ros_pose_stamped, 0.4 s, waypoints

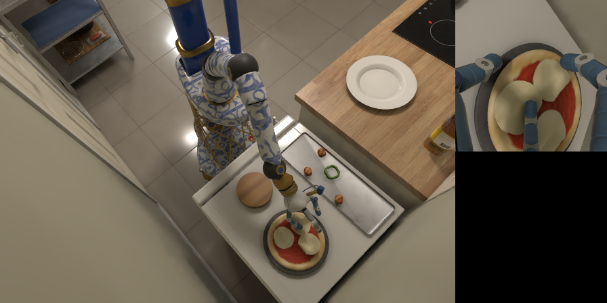R 764 -2 64, 72 17 -67, 41 -88 22, 75, tips 0 -45 147, 39 22 147, -40 23 147. Base. Camera 869 -254 1135, -42 11 -90, 47 88 -11
pose: {position: {x: 0.7641, y: -0.0017, z: 0.0641}, orientation: {x: 0.880, y: 0.242, z: 0.407, w: 0.015}}
gripper: {position: 0.0748}
thumb: {thumb_x: 0.0000, thumb_y: -0.0454, thumb_z: 0.1466}
index: {index_x: 0.0392, index_y: 0.0225, index_z: 0.1467}
middle: {middle_x: -0.0395, middle_y: 0.0227, middle_z: 0.1468}
base: {forward: 0.0000, left: 0.0000, turn_left: 0.000}

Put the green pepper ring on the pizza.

pose: {position: {x: 0.7614, y: 0.0024, z: 0.0702}, orientation: {x: 0.879, y: 0.246, z: 0.408, w: 0.013}}
gripper: {position: 0.0753}
thumb: {thumb_x: 0.0000, thumb_y: -0.0457, thumb_z: 0.1467}
index: {index_x: 0.0396, index_y: 0.0226, index_z: 0.1467}
middle: {middle_x: -0.0393, middle_y: 0.0227, middle_z: 0.1469}
base: {forward: 0.0000, left: -0.0001, turn_left: 0.000}
